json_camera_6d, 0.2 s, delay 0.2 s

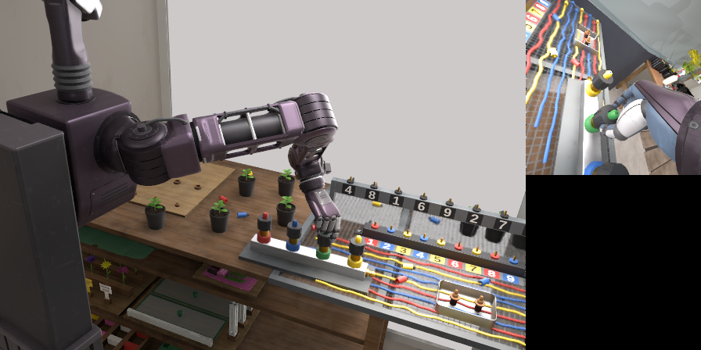R 157 147 1185, -4 89 45, 56 40 -73, 19, tips 13 18 104, 12 61 105, 6 38 53, -9 36 47, -18 35 43. Base. Camera 773, 5 -89 -45
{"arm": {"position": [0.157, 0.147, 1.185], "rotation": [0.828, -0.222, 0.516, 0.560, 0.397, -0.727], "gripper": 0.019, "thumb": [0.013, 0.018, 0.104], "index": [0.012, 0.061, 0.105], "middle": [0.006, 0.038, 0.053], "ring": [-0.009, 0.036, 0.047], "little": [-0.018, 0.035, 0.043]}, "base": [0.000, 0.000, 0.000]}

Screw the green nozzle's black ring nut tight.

{"arm": {"position": [0.158, 0.147, 1.186], "rotation": [0.767, -0.254, 0.589, 0.640, 0.374, -0.672], "gripper": 0.025, "thumb": [0.013, 0.013, 0.104], "index": [0.012, 0.065, 0.105], "middle": [0.006, 0.038, 0.053], "ring": [-0.009, 0.035, 0.048], "little": [-0.018, 0.035, 0.043]}, "base": [0.000, 0.000, 0.000]}
